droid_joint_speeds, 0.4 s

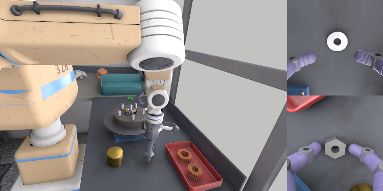R joints 99 14 -123 94 -59 5 -73, 395 -171 17, 0 0 -100, -47 -88 0, 42, tips 0 -30 146, 0 28 147. L joints 99 8 -125 65 -61 21 -26, 482 187 42, -1 -1 -100, 100 7 -1, 54, tips 0 35 134, 0 -35 134. Torso joints 487. Base. Camera 238 -574 427, 25 89 -38, 97 -24 8

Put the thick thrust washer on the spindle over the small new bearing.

[0.00, 0.00, 0.00, 0.00, 0.00, 0.00, 0.00, 0.67, 0.000, 0.000, 0.000, 0.000, 0.000, 0.000, -0.02, -0.01, -0.01, -0.03, 0.01, 0.01, -0.01, 0.58, 0.000, -0.002, -0.003, 0.000, 0.005, -0.006, 0.000, 0.000, 0.000, 0.000]
